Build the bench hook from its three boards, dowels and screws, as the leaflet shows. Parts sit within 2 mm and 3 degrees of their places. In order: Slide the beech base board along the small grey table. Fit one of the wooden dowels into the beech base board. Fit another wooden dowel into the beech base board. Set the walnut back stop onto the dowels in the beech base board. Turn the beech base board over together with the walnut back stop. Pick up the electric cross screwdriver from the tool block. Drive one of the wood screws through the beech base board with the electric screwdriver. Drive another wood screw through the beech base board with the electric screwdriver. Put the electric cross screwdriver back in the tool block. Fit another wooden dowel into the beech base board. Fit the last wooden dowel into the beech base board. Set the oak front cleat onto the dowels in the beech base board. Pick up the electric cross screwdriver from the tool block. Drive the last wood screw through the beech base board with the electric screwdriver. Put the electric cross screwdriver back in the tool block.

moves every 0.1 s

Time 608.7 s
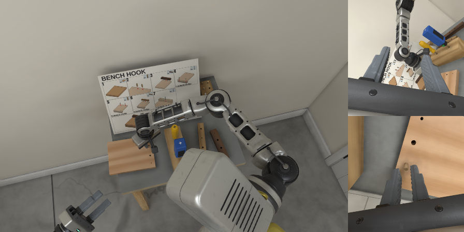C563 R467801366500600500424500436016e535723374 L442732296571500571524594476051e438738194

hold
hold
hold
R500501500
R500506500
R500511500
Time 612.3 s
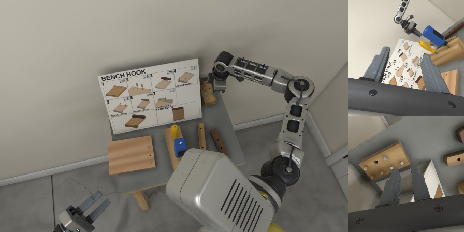C563 R542781422495600499501499400018e603715382 L442732296571500571524594476051e438738194

R497517540499489512500e488506504
R488519542499489515500e477509508
R486519541500490514500e469513508
R490512525501493509500
R495503508
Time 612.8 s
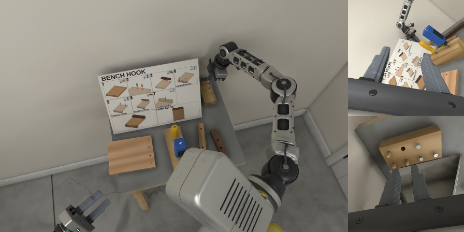C563 R537789440475597496518500402018e592720385 L442732296571500571524594476051e438738194

hold
hold
hold
hold
R491517498499500500500
R483533497
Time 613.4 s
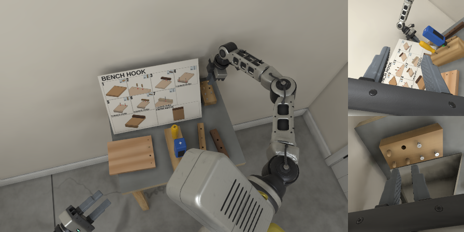C563 R536791440474597496518500402018e590722385 L442731296571500571524594476051e438738194

R483535497
R490526498
R496514499
hold
R500500500
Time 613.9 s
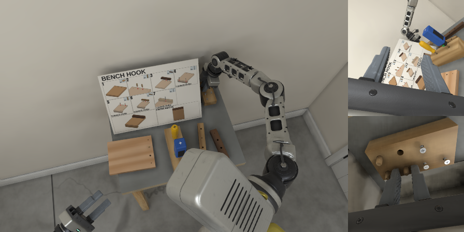C563 R531803439475597495518500402018e584727386 L442732296571500571524594476051e438738194

R500500500500500500482
hold
hold
hold
hold
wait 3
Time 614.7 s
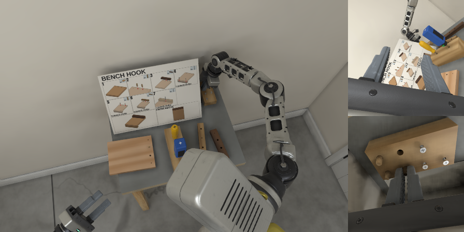C563 R531803439475597495518500402006e584727386 L442732296571500571524594476051e438738194

R501483500
R503466499500501500500
R508459494500504499500e521476499
R514463487500508497500
R519471474499514494500
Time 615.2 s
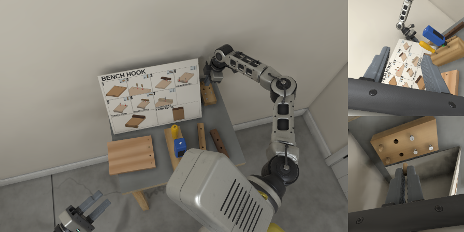C563 R534787436476597497512500401006e594718385 L442732296571500571524594476051e438738194

R520480463499520491500
R514484459499522491500
R504487461499522491500
R489489466498521493500
R476491469498520496500
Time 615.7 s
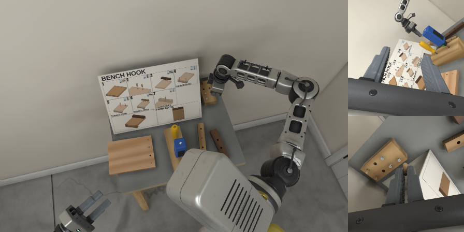C563 R538778416491600503472500404006e606714381 L442732296571500571524594476051e438738194

R464493472498519497500e474491509
R458494474498519498500e464489511
R456495474498519498500e462489509
R455495474498519498500
R455495475498519498500
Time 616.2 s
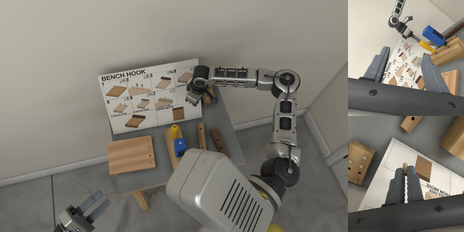C563 R516775401497600502440499420006e587709385 L442732296571500571524594476051e438738194

R455496475498519498500
R456499475500520499500
R456501475501521500500e456496497
R455503475503522501500e457496494
R455506476504522502500e456498491
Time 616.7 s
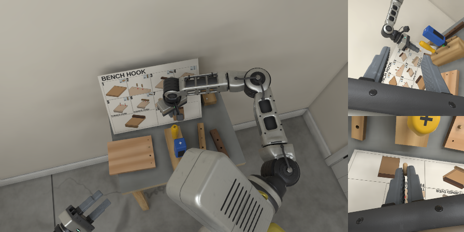C563 R491774387500600503414501449006e563707384 L442731296571500571524594476051e438737194

R456509476504522503500e456500488
R459510475504522502500
R466514473505522502500
R474519472506522502500
R484525469507522501500
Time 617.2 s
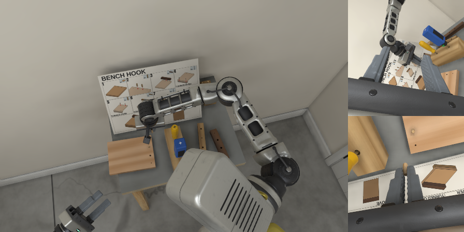C563 R471782373500599512401501488006e540709376 L442732296571500571524594476051e438738194

R491530467508522501500
R497533465509522500500e472509481
R500531467508521500500e473510480
R501520479505513500500e484507487
hold
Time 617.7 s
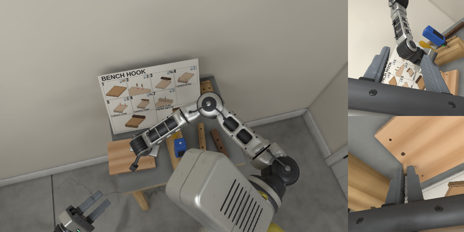C563 R469797356506597525403500524006e527714367 L442732296571500571524594476051e438738194

hold
hold
R500509500
R501518500
R501518500
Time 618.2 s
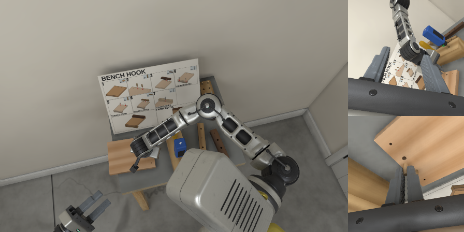C563 R470801356507597525403500525006e526716367 L442732296571500571524594476051e438738194

R500512500
R500510500
R500510500
R500507500
hold
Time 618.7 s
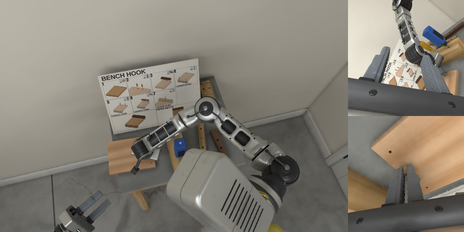C563 R470805356506597525403500525006e526719366 L442732296571500571524594476051e438738194

hold
R500502500500500500510
R500499500
hold
R500497501498500501500
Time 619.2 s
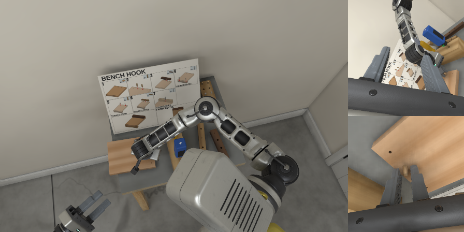C563 R469805356506597525403500525016e526719366 L442732296571500571524594476051e438738194

R500496500492500502500
R500494499487500503500
R500492499484500504500
R500492498484500504500
R500495499490500503500
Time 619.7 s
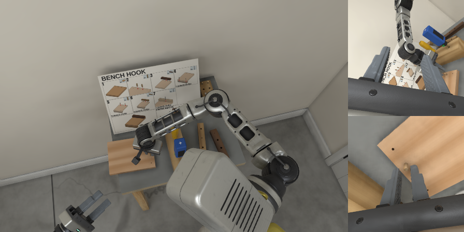C563 R469802356500600501403500525016e534721373 L442732296571500571524594476051e438738194

hold
hold
R499500500500500500484
R500500500
hold
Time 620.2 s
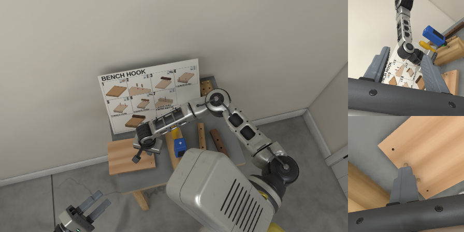C563 R469801356500600500403500525000e535721374 L442732296571500571524594476051e438738194

hold
hold
R500505500e496500498
R500510500
R500512500
R500513500
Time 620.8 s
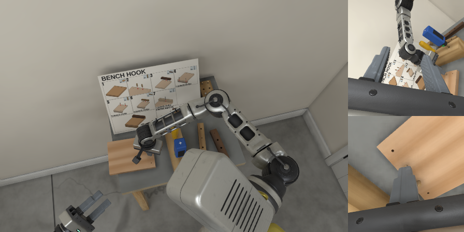C563 R469803356499600500403499525000e534721373 L442731296571500571524594476051e438738194

R500518500
R501520501500500499500
R501518501
hold
hold
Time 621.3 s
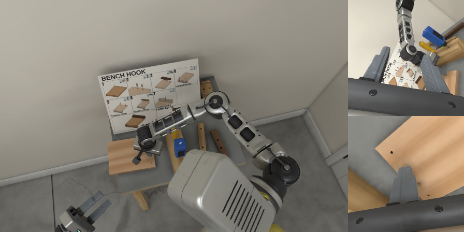C563 R469805356499600500403499525000e534723373 L443731296571500571524594476051e438738194

hold
hold
R500496502
R500475505500499499519
R500459517500495500500e511477507
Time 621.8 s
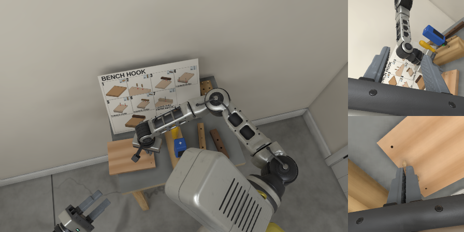C563 R469798358500600500403501523017e535720374 L442732296571500571524594476051e438738194

R503457528500491501536e513476508
R505462534500489500500
R508467534500489500506
R516473532500489500500
R526480530500489500500
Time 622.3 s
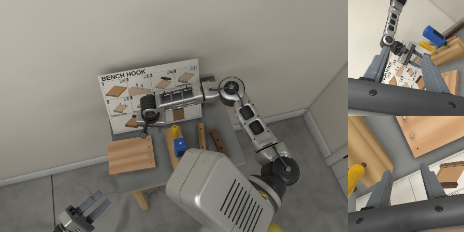C563 R475780375500600500400500503045e544711379 L442732296571500571524594476051e438738194

R535487527500489499500
R541492526500489500500e541493513
R545495524500488500500e544494511
R546497521500489499500e545497508
R546501514500490499500
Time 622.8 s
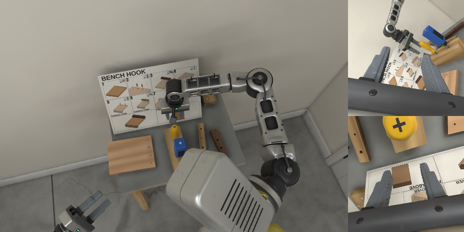C563 R499776388500600500402500482045e567708385 L442732296571500571524594476051e438738194

R545504507500491500500
R544508497500493500500
R544512489500496499500
R543516483500498499500
R543518478500498499500e539508493
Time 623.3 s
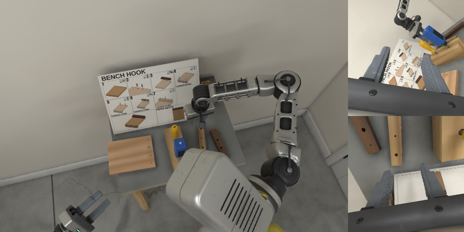C563 R523782384500600500404500472045e591711385 L442732296571500571524594476051e438738194

R543519476500497500500e538508490
R543519476499497500500
R543519476499497499500
R540518478500497500500
R524511486
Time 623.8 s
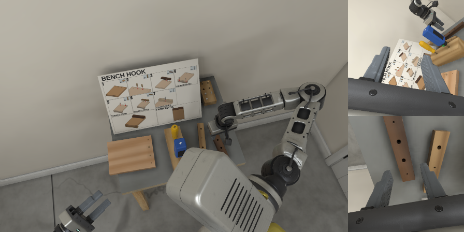C563 R545792371499600500406499467045e614717377 L442732296571500571524594476051e438737194

R508503495
hold
hold
hold
hold
R497516508
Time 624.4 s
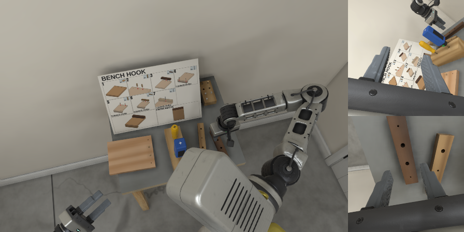C563 R546792371500600500406500467045e615718376 L442732296571500571524594476051e438737194

R495530514
R496533512
R498529507500500500500
R499525503
R500521501
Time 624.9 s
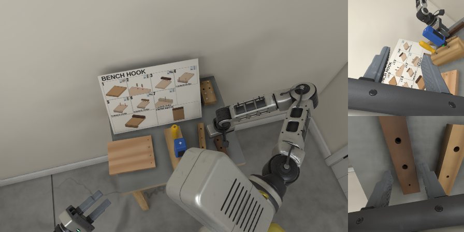C563 R544808376500600500406500467045e609721379 L442732296571500571524594476051e438737194

R500513500
Re497498502
hold
R499499500500500500460
R500500500500500499460
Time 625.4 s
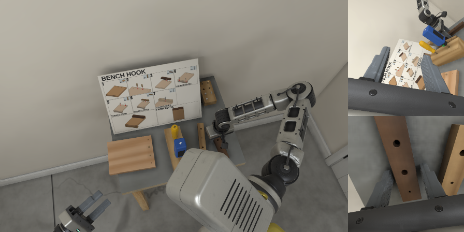C563 R544811376500600500406500467043e607721380 L442732296571500571524594476051e438738194

R500500500500500500460
R500500500500500500490
R501500500500500500490
R500500500500500500490
hold
hold
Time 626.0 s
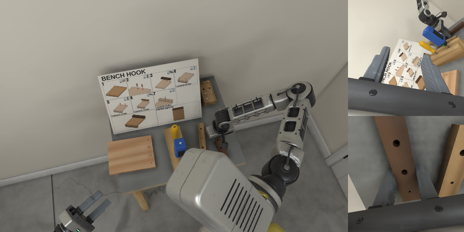C563 R544811376500600500406500467031e607721380 L442732296571500571524594476051e438738194

hold
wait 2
R500479500 L516498512e501514506
R499457499 L533496524e501528514
R494450498497500503500 L539495527e502533520
R488453495494500506500 L537495526e502531524
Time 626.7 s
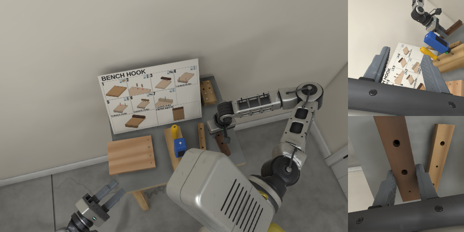C563 R542794375497600497406496467031e612718378 L456730306571500571524594476051e438747199

R480455491490500510500 L531495524e500521522
R474456487487499514500 L526496520e497511518
R470456487486499516500 L519498516e496505514
R469456487485499516500 L514500512
R470456487485499516500 L511500511
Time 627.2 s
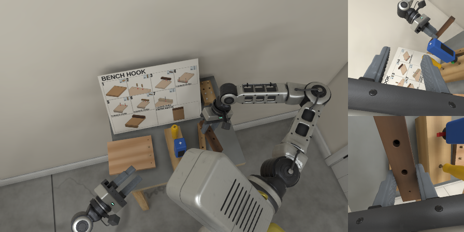C563 R527770368471592473412463471031e615715376 L467729315571500571524594476051e437754209

R470456486486499516500 L510500510
R469457486486499516500 L510500510
R469459486485499516500 L509500509
R467463484485499516500 L506500506
R465468482485499517500e487495506
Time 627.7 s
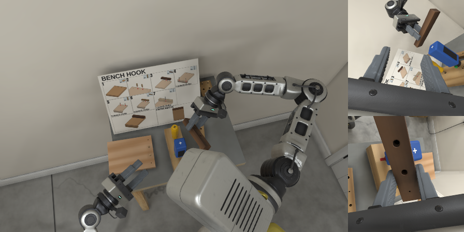C563 R510747360447568450428432483031e611713378 L472729320571500571524594476051e436755214

R462474480485499517500
R459479478485499517500
R457485476485499517500
R455489475485499517500e470518512
R455491475485499517500e465532511 Le501501500
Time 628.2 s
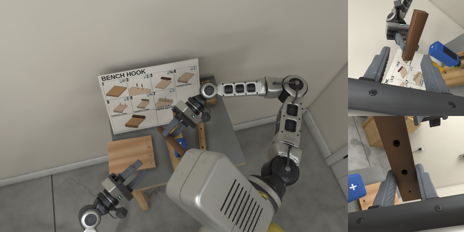C563 R487738347433532434453412504031e598716384 L471729319571500571524594476051e436756214

R455492475485499517500e461544507
R455492475485500517500e459552501
R459493477486500515500e461553495
R475495486491500509500e475535494
hold
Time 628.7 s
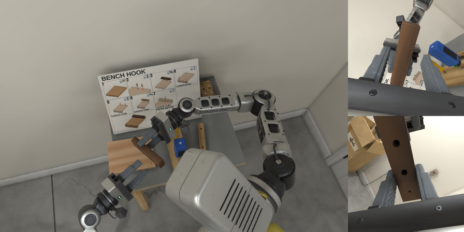C563 R467734337429500429475406524031e578739384 L471729319571500571524594476051e436756214

R500500499500500501500
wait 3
R501500500
hold
R501500500
hold
hold
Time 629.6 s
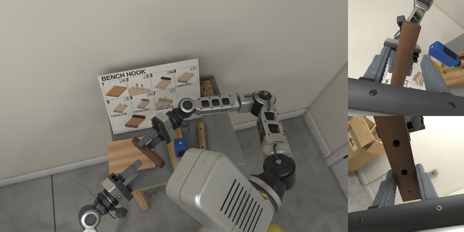C563 R468734337429500429475406524031e578740384 L471729319571500571524594476051e436756214

hold
L500503510
L501506519
L503506522
L505504521
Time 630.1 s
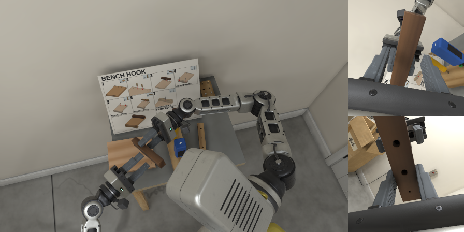C563 R468734337429500429475406524031e578740384 L472731327571500571524594476051e436758220

L509502518
L512501516
L509500509
hold
L501500500
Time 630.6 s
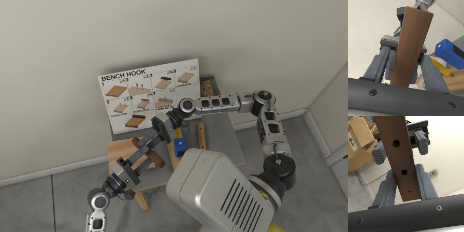C563 R468734337429500429475406524031e578740384 L476731333571500571524594476051e436759227

L500500500500500500460
L500500500500500500460e499498499
L500500500500500500464e499498498
Le499499499
hold
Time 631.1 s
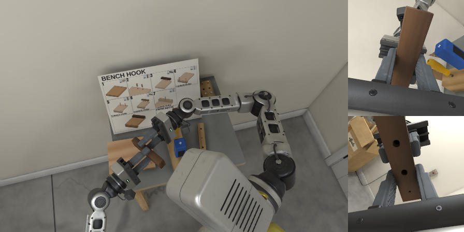C563 R468734337429500429475406524031e578740384 L476731333571500571524594476031e435758227

hold
hold
hold
R500500500500500500523
hold
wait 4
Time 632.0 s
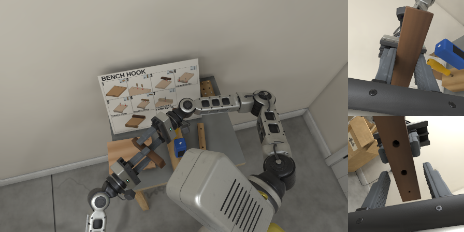C563 R468734337429500429475406524054e578740384 L476731333571500571524594476031e435758227

R508500508 L498500498
R522500522 L494501495
R533500530503499498500 L493509497499503505500
R535501529508498494500 L494521503496508515500
R534502525514497490500 L494529509493511523500
